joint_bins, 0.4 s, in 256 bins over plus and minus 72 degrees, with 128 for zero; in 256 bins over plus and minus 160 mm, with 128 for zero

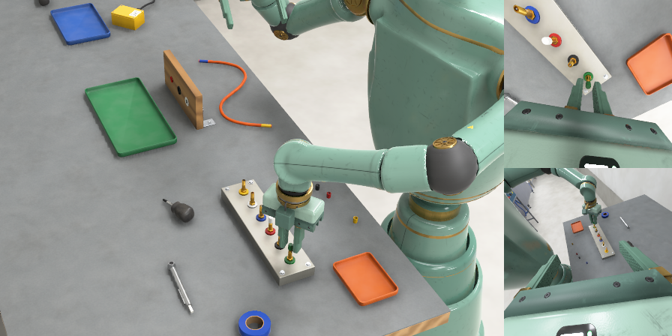R joints 9 49 49 128 -103 128 -73, 304 -329 343, 32 82 -48, 94 -35 2, 110. L joints 97 15 -110 86 -111 83 72, 489 51 74, 0 -1 -100, -43 90 -1, 19. Torso joints 353. Camera 1263 975 1238, -46 -63 -63, -81 58 1

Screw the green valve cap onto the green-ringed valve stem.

128 128 128 128 128 128 128 255 123 130 136 128 118 136 210 44 128
